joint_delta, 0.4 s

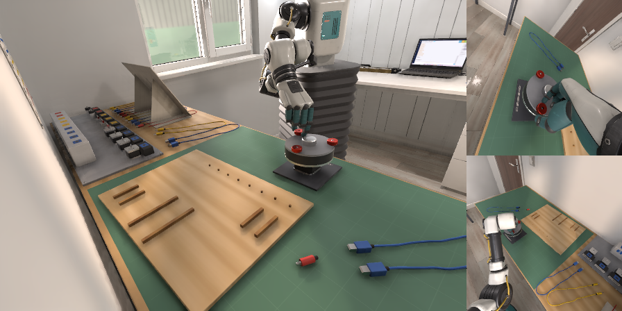R joints 36 24 90 28 -88 -7, 581 -369 107, -1 -2 -100, 99 14 -1, 18, tips 15 24 124, 15 70 126, 7 43 74, -10 40 66, -22 39 59. Torso joints 353. Base. Camera 1175 -651 387, -87 12 -48, 19 98 -9

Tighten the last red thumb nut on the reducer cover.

R641538271763384005501t500500500i500500499m500500500r500500500l500500500 B500500500
